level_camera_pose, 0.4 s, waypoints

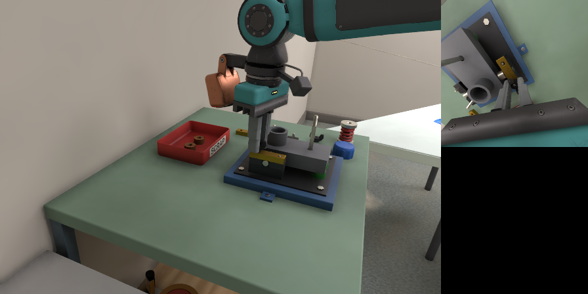R 81 258 561, 0 100 0, -65 0 -76, 15. Camera 1190, 2 43 90, 100 -4 0
R520564390500600500435500424015

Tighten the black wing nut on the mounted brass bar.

R520564391500600500402500518007
